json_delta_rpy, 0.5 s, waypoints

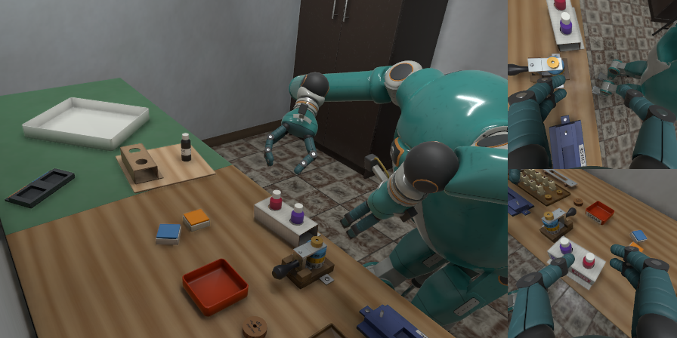R 456 25 150, 37 73 -57, 93 -31 20, 52, tips 0 -35 145, 12 34 146, -12 34 147. L 315 250 160, 3 -57 -82, -90 -37 23, 78, tips 0 48 145, 12 -47 147, -12 -47 147. Base. Camera 598 865 630, -7 -86 -51, -100 5 5

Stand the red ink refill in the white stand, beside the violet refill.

{"right": {"position": {"x": -15.2, "y": -29.6, "z": 21.7}, "rotation": {"roll": 0.0, "pitch": 0.0, "yaw": 0.5}, "thumb": {"thumb_x": 0.0, "thumb_y": -0.3, "thumb_z": 0.0}, "index": {"index_x": 0.0, "index_y": -0.1, "index_z": 0.0}, "middle": {"middle_x": 0.0, "middle_y": 0.4, "middle_z": 0.0}}, "left": {"position": {"x": -0.2, "y": -0.3, "z": 0.2}, "grip": 0.61, "thumb": {"thumb_x": 0.0, "thumb_y": -0.1, "thumb_z": 0.0}, "index": {"index_x": 0.0, "index_y": -0.3, "index_z": 0.0}, "middle": {"middle_x": 0.0, "middle_y": 0.3, "middle_z": 0.0}}, "base": {"forward": 0.0, "left": -0.2, "turn_left": 0.0}}
